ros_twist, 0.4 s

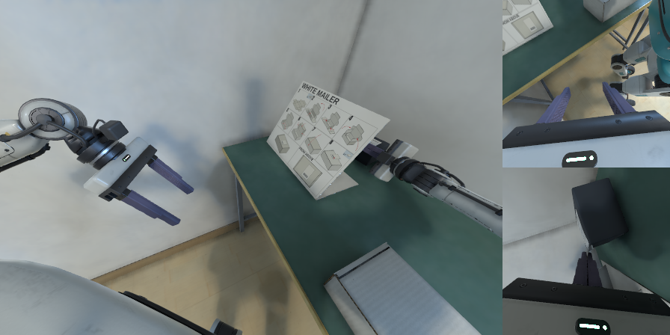R 815 -187 89, 85 50 -17, -35 30 -89, 0. L 319 274 122, 15 -55 -82, -96 -26 0, 80. Base. Head 20 42. Camera 147 29 461, 70 25 -67, 34 -94 0

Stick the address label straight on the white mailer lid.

right_twist: {linear: {x: -0.006, y: 0.005, z: 0.077}, angular: {x: 0.00, y: -0.01, z: 0.00}}
right_gripper: {position: 0.000}
left_twist: {linear: {x: 0.000, y: 0.000, z: 0.000}, angular: {x: 0.00, y: 0.00, z: 0.00}}
left_gripper: {position: 0.080}
cmd_vel: {linear: {x: 0.000, y: 0.000}, angular: {z: 0.000}}
head: {pan: 0.00, tilt: 0.00}
